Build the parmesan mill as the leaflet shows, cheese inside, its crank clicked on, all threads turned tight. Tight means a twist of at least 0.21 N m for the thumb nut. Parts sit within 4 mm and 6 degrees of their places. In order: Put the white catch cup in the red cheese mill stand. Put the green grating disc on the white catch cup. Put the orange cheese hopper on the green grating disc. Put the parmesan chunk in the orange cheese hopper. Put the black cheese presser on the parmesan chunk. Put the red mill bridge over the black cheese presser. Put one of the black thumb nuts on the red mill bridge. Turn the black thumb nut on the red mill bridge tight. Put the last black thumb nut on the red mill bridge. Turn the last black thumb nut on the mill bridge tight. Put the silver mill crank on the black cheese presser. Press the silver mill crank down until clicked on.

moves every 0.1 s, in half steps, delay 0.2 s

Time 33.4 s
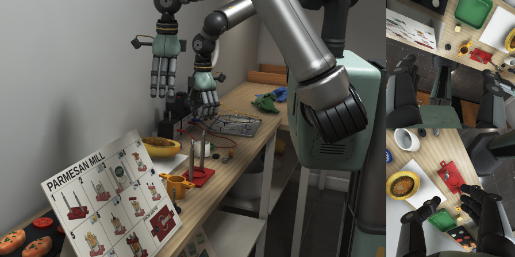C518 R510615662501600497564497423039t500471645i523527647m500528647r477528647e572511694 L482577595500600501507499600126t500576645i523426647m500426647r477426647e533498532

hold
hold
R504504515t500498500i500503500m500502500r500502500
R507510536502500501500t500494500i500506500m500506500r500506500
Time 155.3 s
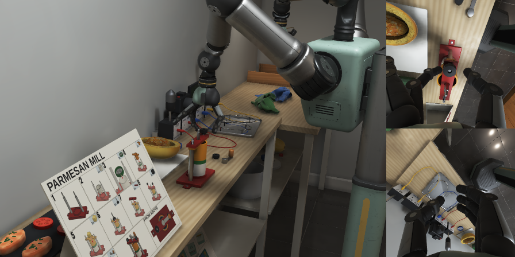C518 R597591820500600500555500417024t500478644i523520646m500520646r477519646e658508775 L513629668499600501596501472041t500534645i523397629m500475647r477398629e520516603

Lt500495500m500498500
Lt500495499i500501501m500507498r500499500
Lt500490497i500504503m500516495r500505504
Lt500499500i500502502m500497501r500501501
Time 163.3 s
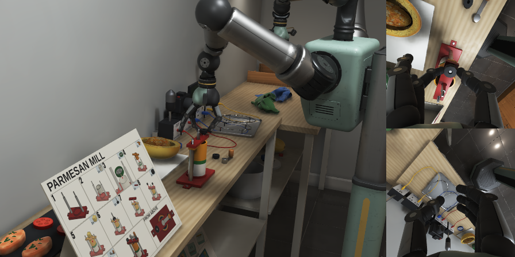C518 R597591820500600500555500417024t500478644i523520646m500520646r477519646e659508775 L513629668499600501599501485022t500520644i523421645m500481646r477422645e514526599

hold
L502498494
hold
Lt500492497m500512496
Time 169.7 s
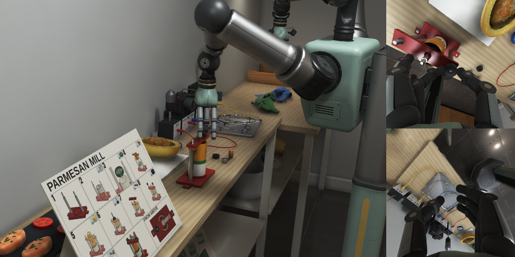C518 R597591820500600500555500417024t500478644i523520646m500520646r477519646e658508775 L513630668499600501500499600022t500521644i523422645m500481646r477420645e513528599

L504500498498610500500
L504498498498610500500e494506504
L504498498500610500500
L504500498500604500500
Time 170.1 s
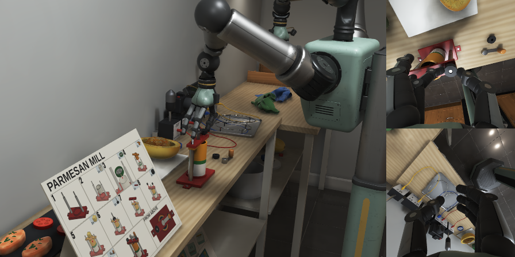C518 R597591820500600500555500417024t500478644i523520646m500520646r477519646e658509775 L513629668499600501574500567022t500521644i523422645m500481646r477421645e513527599

L504498498500578500500
L504498498500552500500
L504500498500540500500e504492506
L504498496500538500500
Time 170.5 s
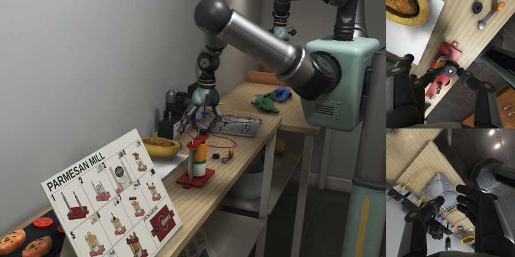C518 R597591820500600500555500417024t500478644i523520646m500520646r477519646e658508775 L513629668499600501600501506022t500520644i523422645m500481646r477421645e513528599

L504500498500538500500e515472515
L504500498500532500500e540432534
L502498496500518500500e538440530
hold
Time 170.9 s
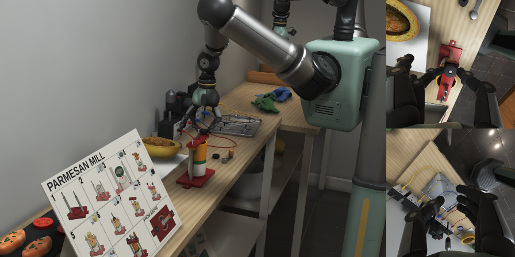C518 R597591820500600500555500417024t500478644i523520646m500520646r477519646e658508775 L513630668499600501597501477022t500520644i523422645m500481646r477421645e515524600

hold
hold
L502498496500498500500t500492497m500513495
L502498496500492500500t500498499m500504499e488518497
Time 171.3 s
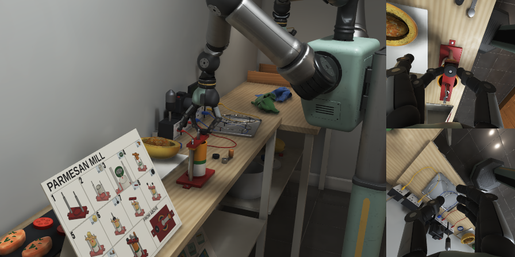C518 R597591820500600500555500417024t500478644i523520646m500520646r477519646e658508775 L513630668499600501596501472022t500520644i523422645m500481646r477421645e520516603

L502500498500470500500t500501500m500499500e473540485
L502500498500446500500e465556482
L502498496502418500500t500501500e471552483
L502498496502396500500t500502500m500500499
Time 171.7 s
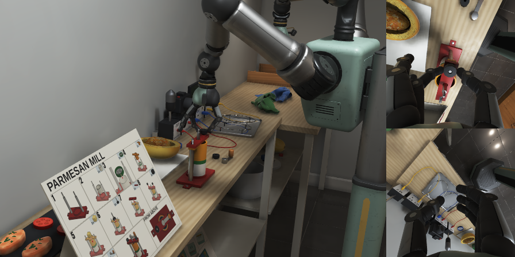C518 R597591820500600500555500417024t500478644i523520646m500520646r477519646e658508775 L513630668499600501599501488025t500521644i523422645m500479647r477421645e517520602

L502500498502386500500t500504500m500498500
L502498500502384500500t500504500m500497500
L502498498500384500500t500502500m500498500e494510502
L500500498500384500500i500490495r500490495
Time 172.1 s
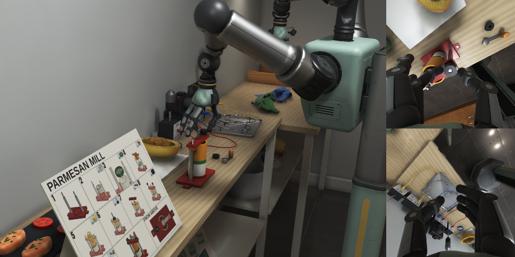C518 R597591820500600500555500417024t500478644i523520646m500520646r477519646e658508775 L513630668499600502579500562028t500524644i523422645m500478646r477421645e513528598

L500500498502384500500t500501500i500486492r500486492
L502498498502386500500i500486492r500484489e494510498
L502498498502384500500i500487491m500499500e500498504
L502500498502384500500i500490493r500493494e500496504
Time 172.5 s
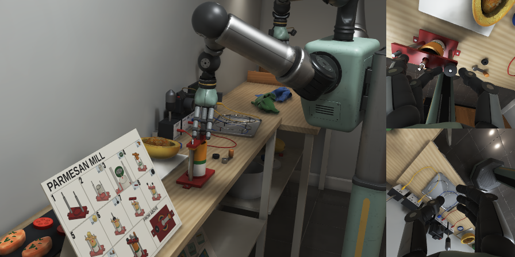C518 R597591820500600500555500417024t500478644i523520646m500520646r477519646e658508775 L513630668499600501503499600031t500525644i523413640m500476646r477409639e511531598

L502500498502384500500i500492494
L500498498502384500500i500494496
L500498498502384498500i500496497e496510502
L500498498502386498500r500495496
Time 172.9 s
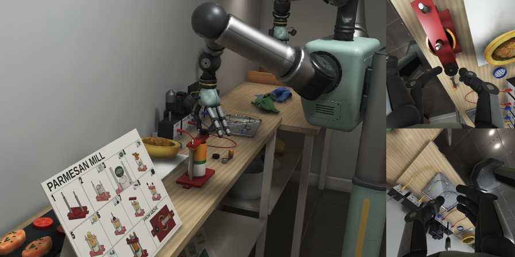C518 R597591820500600500555500417024t500478644i523520646m500520646r477519646e658508775 L513630668498600501424498565033t500526644i523401632m500475646r477406637e511532598

L502500498500384500500
L502500498500384500500e494510504
L502498498502384500500r500496497e500500502
L502498496502382500500r500496497e506488506
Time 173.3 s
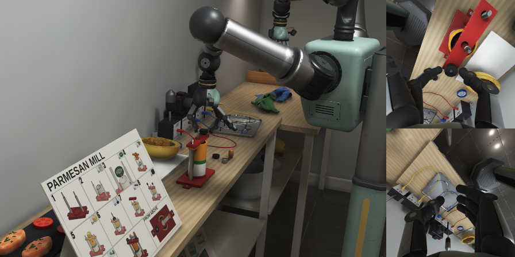C518 R597591820500600500555500417024t500478644i523520646m500520646r477519646e658508775 L513630668499600501401499483033t500526644i523397629m500475646r477405635e510534598

L502498498502382500500r500496497
L500498498502384500500r500496496e498504502
L500500496502386498500r500496496
L500498498502384500500
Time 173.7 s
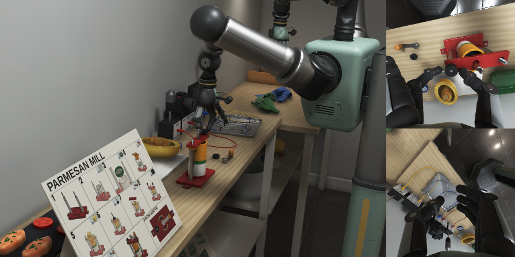C518 R597591820500600500555500417024t500478644i523520646m500520646r477519646e658508775 L513629668499600501451500413033t500526644i523397629m500475646r477401632e510533598

L502500498500384500500e500496506
L502500498502384500500e506484506
L502498498502384500500
L502498498502392500500e496508500
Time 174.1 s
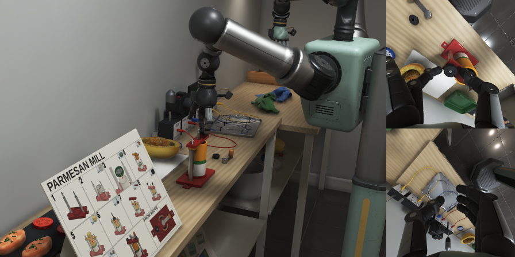C518 R597591820500600500555500417024t500478644i523520646m500520646r477519646e658508775 L513630668499600500537501407033t500526644i523397629m500475646r477398629e510535598

L502500498502434500500
L502498498500478500500
hold
hold
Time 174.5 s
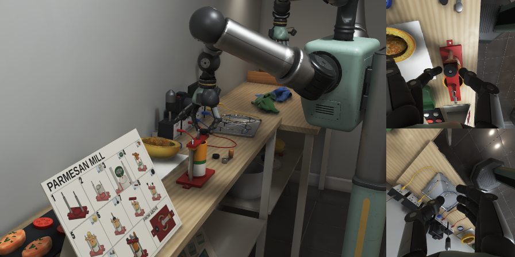C518 R597591820500600500555500417024t500478644i523520646m500520646r477519646e658508775 L513630668499600501584501446033t500526644i523397629m500475646r477397629e510534597

L500500498500504500500t500499500m500502500
L500500496500508500500t500496500m500505500
L502500496500518500500
L502498498500534500500t500496500m500505500
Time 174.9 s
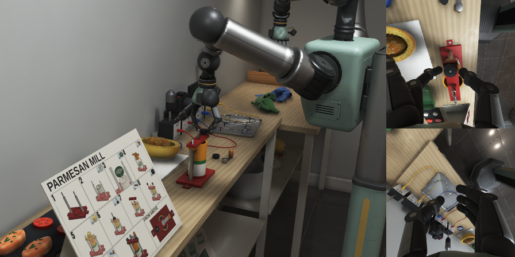C518 R597591820500600500555500417024t500478644i523520646m500520646r477519646e658508775 L513629668499600501584501445032t500526644i523397629m500476646r477397629e510534598

L502498498500564500500t500499501m500501500e504492504
L502500498500592500500t500498499i500501501m500505498r500501501
L502498498500606500500t500494498i500503503m500512496r500504504
L500498496498610500500t500488496i500507506m500519493r500506505e504488506
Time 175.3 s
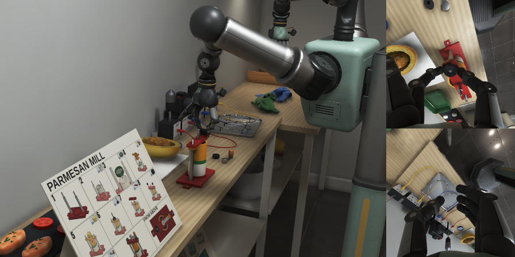C518 R597591820500600500555500417024t500478644i523520646m500520646r477519646e658508775 L513630668499600501557501418026t500522645i523397629m500479647r477397629e510534598

L500500496498610500500i500508506r500506505
L502498498500610500500t500488496i500507506m500518493r500506505e506484506
L500498498500610500500i500506505r500506505
L500498498500608502500i500507504r500507505
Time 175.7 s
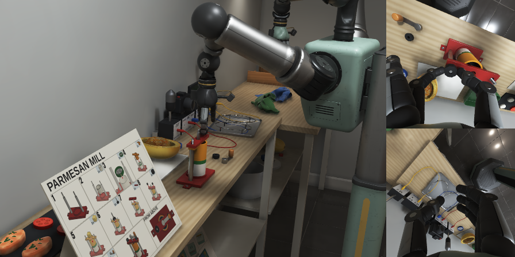C518 R597591820500600500555500417024t500478644i523520646m500520646r477519646e658509775 L513630668499600500478500402021t500521644i523405635m500482646r477403634e511532598

L500498498500608502500i500505503e504490506
L500498498498610500500
L502498498498610500500r500505503e507488510
L502498500500610500500
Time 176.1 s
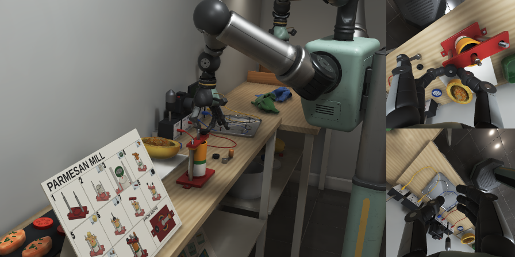C518 R597591820500600500555500417024t500478644i523520646m500520646r477519646e658508775 L513630668499600501413499450021t500521644i523415642m500482646r477410639e512529599

L502498500500610500500r500505503
L502498500500610502500e496508502
L502498500500608502500
L502498500498610500500
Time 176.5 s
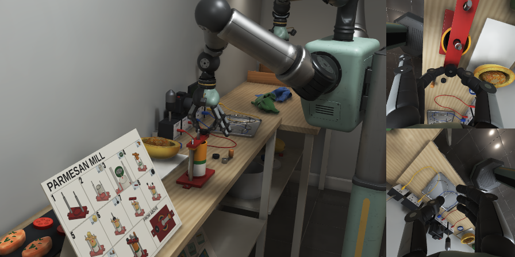C518 R597591820500600500555500417024t500478644i523520646m500520646r477519646e658508775 L513630668499600501405499531021t500521644i523416643m500482646r477415642e513527599

L502498500498612500500
L504498500500610500500e496506500
L504498500500608500500
L504498498500610500500
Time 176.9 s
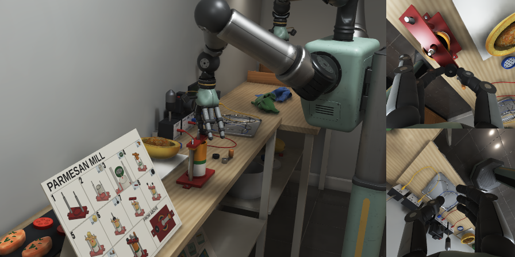C518 R597591820500600500555500417024t500478644i523520646m500520646r477519646e658508775 L513630668499600501460499592021t500521644i523416643m500482646r477416643e513527599

L504498498500610500500
L504498498500610500500
L504498498500610500500e498506502
L504498498500610502500
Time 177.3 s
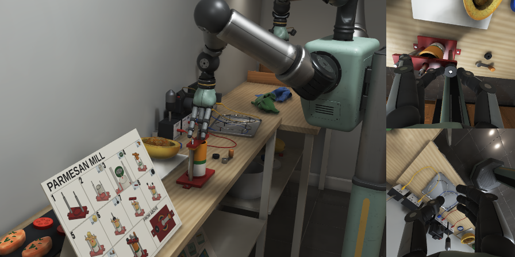C518 R597591820500600500555500417024t500478644i523520646m500520646r477519646e658508775 L513630668499600501541499591021t500521644i523416643m500482646r477416643e513527599

L504498498500610500500
L504498498498606500500
L504498498498578500500
L504498496500552500500
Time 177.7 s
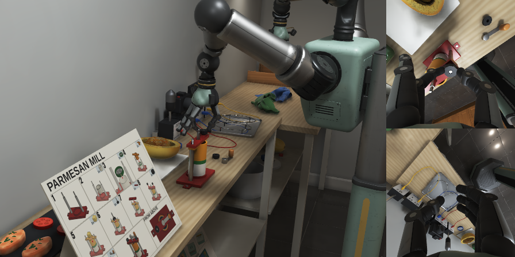C518 R597591820500600500555500417024t500478644i523520646m500520646r477519646e658508775 L513630668499600501595500532021t500521644i523416643m500482646r477416643e513527599

L504498496500540500500
L502498496500538500500e504492506
L504500498500538500500e521462519
L504500496500532500500e542432534
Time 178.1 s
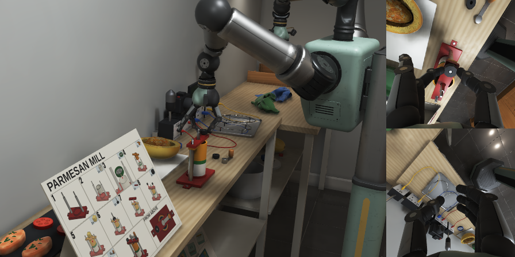C518 R597591820500600500555500417024t500478644i523520646m500520646r477519646e658508775 L513630668499600501600501490021t500520644i523416643m500481646r477416643e513527599

L502498496500516500500t500490496i500495497m500516494r500502501
L502498496500504500500m500517494
Lt500489496m500519493e502496506
Lt500490497m500517494
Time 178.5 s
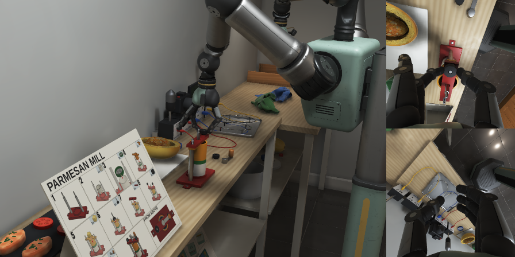C518 R597591820500600500555500417024t500478644i523520646m500520646r477519646e658508775 L513630668499600501596501472021t500520644i523415643m500481646r477417643e519517603

Lt500492498m500514496r500501500
Lt500495499m500508498
L502498496500496500500t500499500i500501500m500502500r500499500e492510496
L502500496500486500500t500500499m500500499r500499500e483524491
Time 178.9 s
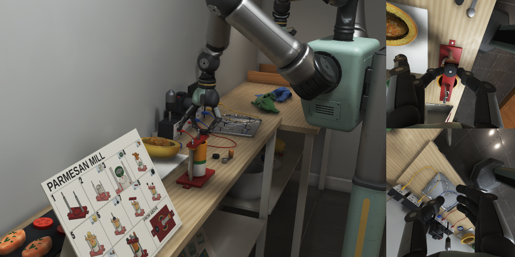C518 R597591820500600500555500417024t500478644i523520646m500520646r477519646e658508775 L513630668499600501596501472022t500520644i523412641m500481646r477419644e520516604

L502500496500466500500t500501499m500500499e473542483
L500500498502438500500m500500499e465558480
L500500498502410500500t500502500
L502498496502392500500t500503500i500495497m500498500
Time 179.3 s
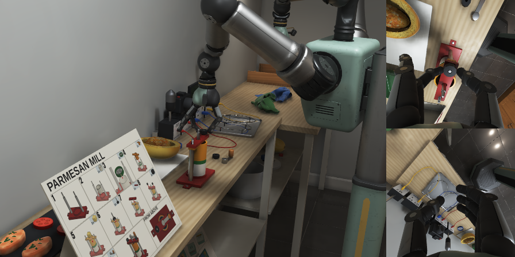C518 R597591820500600500555500417024t500478644i523520646m500520646r477519646e658509775 L513630668499600501600501491025t500522644i523417644m500478646r477417644e517521601

L502498498500384500500t500503500
L502498500500384500500t500502500i500493496r500496498
L502500498502384500500i500492495r500490494
L500500498502384500500t500501500i500488491m500499500r500490493e496510498
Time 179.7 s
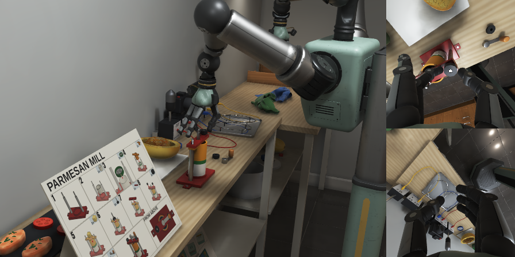C518 R597591820500600500555500417024t500478644i523520646m500520646r477519646e658508775 L513630668499600501574500567029t500524644i523415643m500477646r477417644e513528599

L500498498502384500500i500491494r500487490
L502498498502386500500t500501501r500490492
L502500498502386500500i500496497m500499500r500490492e498500504
L502500498500384500500i500493494
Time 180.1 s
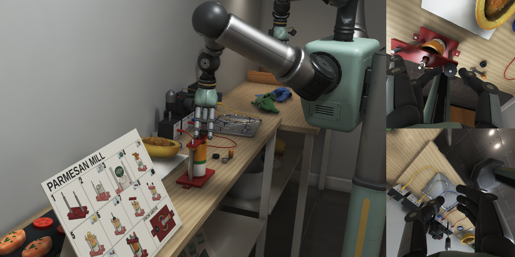C518 R597591820500600500555500417024t500478644i523520646m500520646r477519646e658509775 L513630668499600501495498600031t500525644i523405636m500476646r477407637e511531598

L502498498500384500500e496504504
L500498498502384500500r500497497
L500498498502384500500i500497497e496510500
L502500498502382500500r500497497
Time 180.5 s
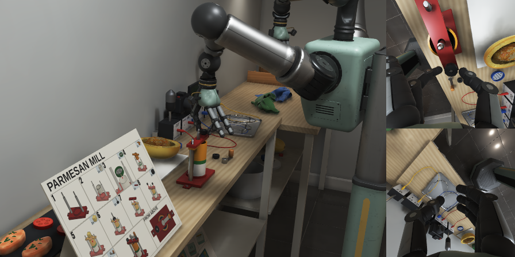C518 R597591820500600500555500417024t500478644i523520646m500520646r477519646e658508775 L513630668498600501420498560033t500526645i523400632m500476646r477400631e511532598

L502498498502382500500i500497497
L502498498502384500500i500496497e494508500
L500498498502386498500e498502504
L502500496502384498500i500498498e506486506
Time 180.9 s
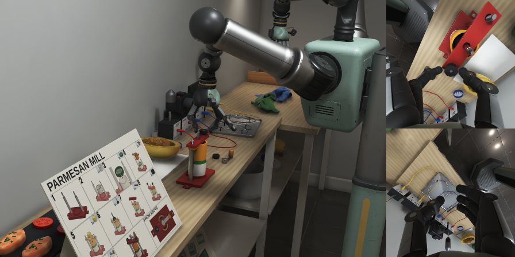C518 R597591820500600500555500417024t500478644i523520646m500520646r477519646e658509775 L513630668498600501403498475033t500526645i523400632m500475646r477400632e510535598

L502500496500384500500
L502498498500384500500
L502500498502384500500e494514498
L500498498502382500500
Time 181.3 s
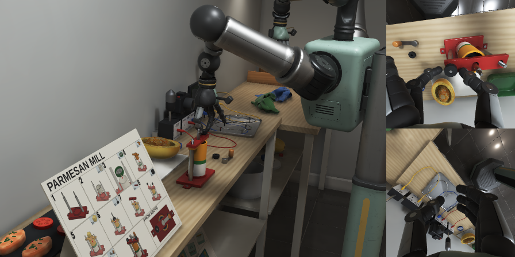C518 R597591820500600500555500417024t500478644i523520646m500520646r477519646e658508775 L513630668499600500457500410033t500526645i523397629m500475646r477400631e510533598

L500498496502384500500e504492502
L502500498502404500500e508482504
L504498498500448500500
L502498498
